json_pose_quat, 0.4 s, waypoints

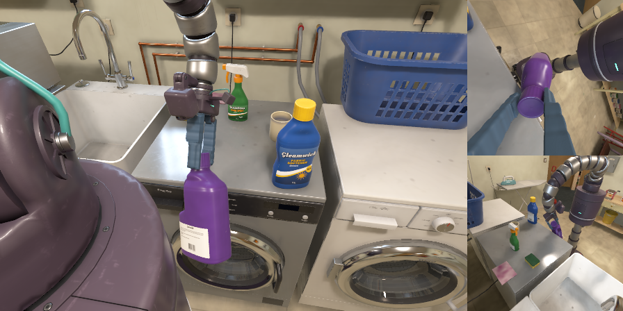R 423 -31 951, -57 1 -82, -79 27 55, 56. Camera -53 -215 1397, 76 12 -64, 16 -99 -1
{"arm": {"position": [0.423, -0.031, 0.951], "rotation": [0.236, 0.576, -0.760, -0.184], "gripper": 0.056}}

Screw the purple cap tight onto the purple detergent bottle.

{"arm": {"position": [0.432, -0.027, 0.949], "rotation": [0.250, 0.498, -0.817, -0.148], "gripper": 0.047}}
